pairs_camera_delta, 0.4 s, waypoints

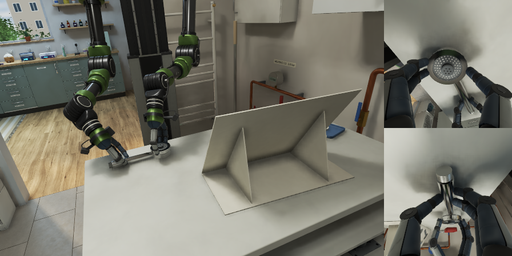R -250 114 873, 51 69 52, -37 -37 85, 16, tips 0 -17 145, 12 17 146, -12 14 145. L -122 67 908, 8 90 43, -14 43 -89, 69, tips 0 43 144, 12 -43 146, -12 -43 146. Base. Camera 480, -8 -90 -43

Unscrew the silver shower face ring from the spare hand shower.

R: position x=+0 y=+0 z=+0 rotation rx=+0.0 ry=-0.1 rz=+0.0 grip=-15 thumb thumb_x=+0 thumb_y=+12 thumb_z=-4 index index_x=+0 index_y=-13 index_z=-5 middle middle_x=+0 middle_y=-8 middle_z=-3 | L: position x=+0 y=+0 z=+2 rotation rx=-1.5 ry=-19.6 rz=-9.4 grip=-15 thumb thumb_x=+0 thumb_y=-10 thumb_z=-1 index index_x=+0 index_y=+9 index_z=+0 middle middle_x=+0 middle_y=+8 middle_z=+0 | base forward=+0 left=+0 turn_left=+0.0
